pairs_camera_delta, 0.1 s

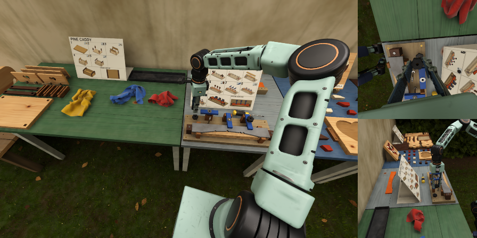R 90 -69 786, 0 60 80, -10 -79 60, 34. Base. Camera 1528, 0 -61 -80

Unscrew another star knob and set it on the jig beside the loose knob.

position x=-25 y=+11 z=+24 rotation rx=+0.1 ry=+5.3 rz=+7.6 grip=-10 | base forward=+0 left=+0 turn_left=+0.0
